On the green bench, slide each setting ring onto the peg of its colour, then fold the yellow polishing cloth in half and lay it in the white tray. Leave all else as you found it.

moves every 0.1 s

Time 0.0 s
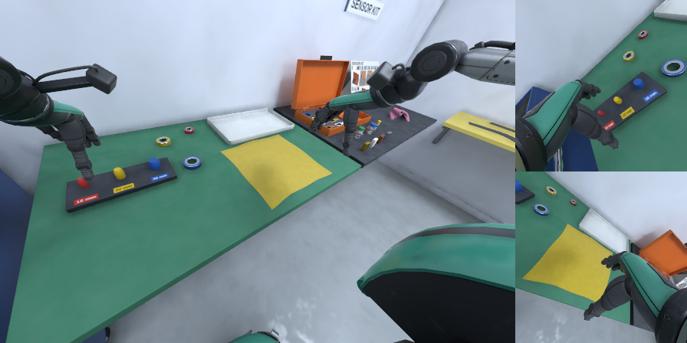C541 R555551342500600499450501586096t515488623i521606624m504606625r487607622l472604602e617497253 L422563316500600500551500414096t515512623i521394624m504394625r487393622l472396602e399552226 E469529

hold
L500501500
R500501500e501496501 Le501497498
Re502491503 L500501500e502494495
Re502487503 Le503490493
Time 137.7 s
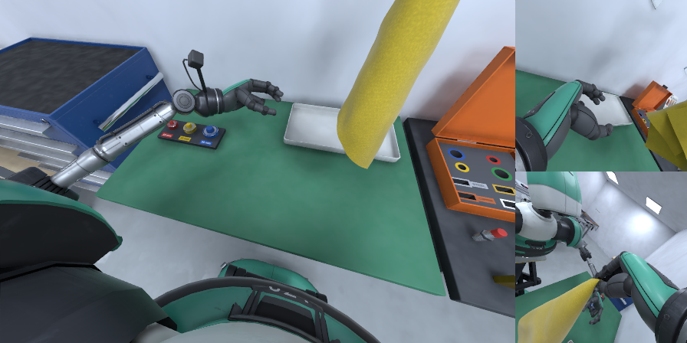C557 R550495316458590487414456473000t515547623i525553626m505538620r490543556l478542551e593516271 L510568345592529475473500404051t515486624i523420626m506421625r490460566l479461560e398565276 E516549

hold
hold
L500499499e497493503
Le493482506
Le491475508
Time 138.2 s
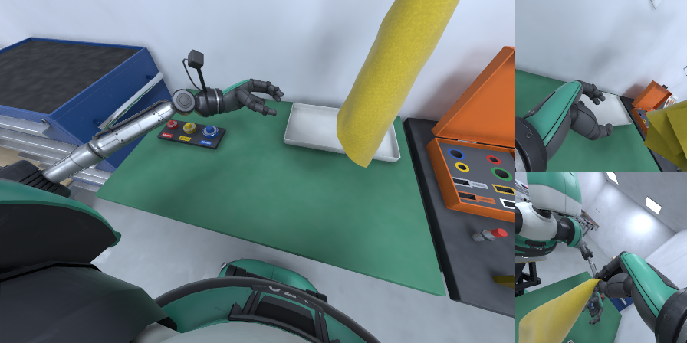C557 R550495316458590487414456473000t515547623i525553626m505538620r490543556l478542551e593517271 L510568345592529475473500404051t515486624i523420626m506421625r490460566l479461560e396562277 E516549

L500500500e492475508
Le494477508
Le496479507
Le497481506
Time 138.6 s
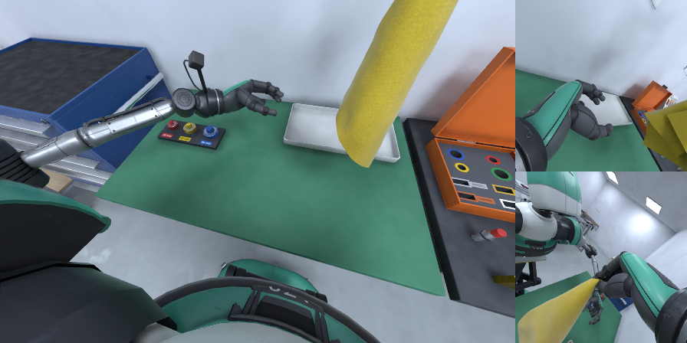C557 R550495316458590487414456473000t515547623i525553626m505538620r490543556l478542551e593517271 L510568345592529475473500404051t515486624i523420626m506421625r490460566l479461560e394552280 E516549

Le497483505
Le498485505
Le498485504
R499498501500502500500 L500499500500499499500t500495500i500505500m500505500
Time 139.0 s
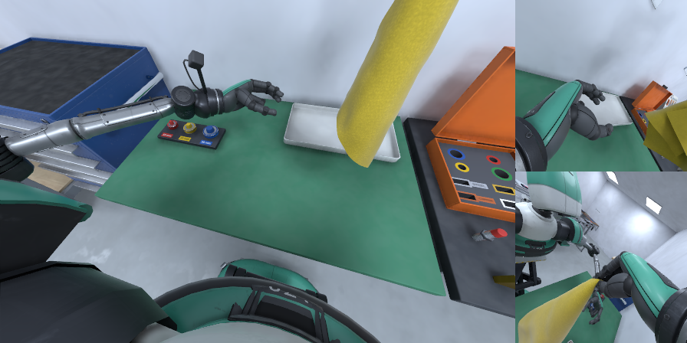C557 R550495316458590487414456473000t515547623i525553626m505538620r490543556l478542551e593516271 L510568345592529475473500404051t515486624i523420626m506421625r490460566l479461560e393545282 E516549

R499497503500506500500 L501499499500496497500
R498495506500510500500 L502499497500493495500t500495500i500505500m500505500
R497492509500512500500 L503497496501491494500m500501500
R497489511500513500500 L504496495501491493500t500491499i500505499m500504499r500500498l500500499
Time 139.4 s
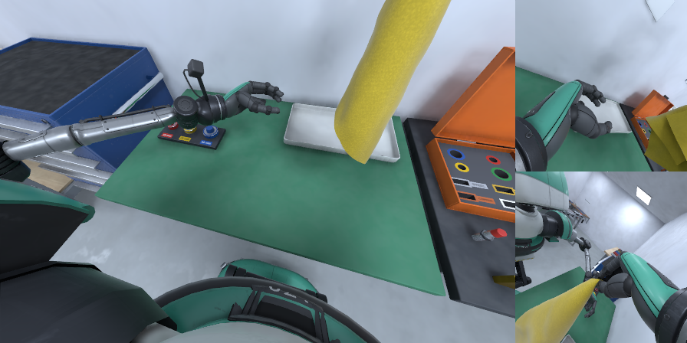C557 R549493319457590492411456485000t515547623i525553626m505538620r490543556l478542551e594516270 L511567344596523484483503402040t515481624i523426626m506426625r490460566l479461560e392545281 E516549

R496488514500515500500 L505496494501490493500t499500500i500502500m500501500r500499500l500501500
R495487516500516500500 L506495494501489492500t500495499i500504499m500504499r500500499l500500499
R495486517501516500500 L507495495501489492500t500503500i500498500m500499500r500500501l500500501
R495486516501517500500 L507496494500489491500
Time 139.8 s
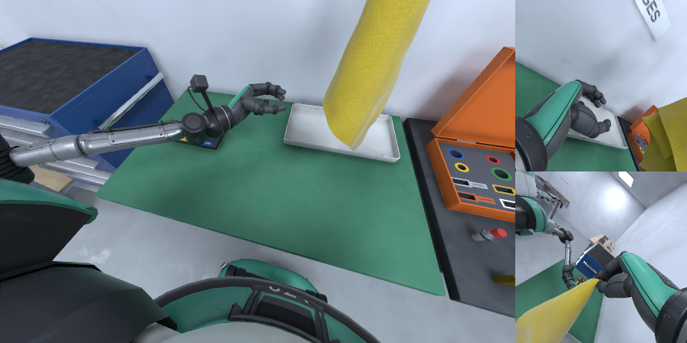C557 R546487327457590504410457508000t515547623i525553627m505537620r490543556l478542551e595513269 L514564343599511501501505400034t515478624i523428625m506428625r490460565l478461559e392546281 E516549

R495486516500517500500t501510496 L506496494501488491500m500498501
R495487516500517501500 L507495494501488491500
R494487516501517501500 L507496494501488491500
R494487516501518500500e503490496 L507496495501488491500
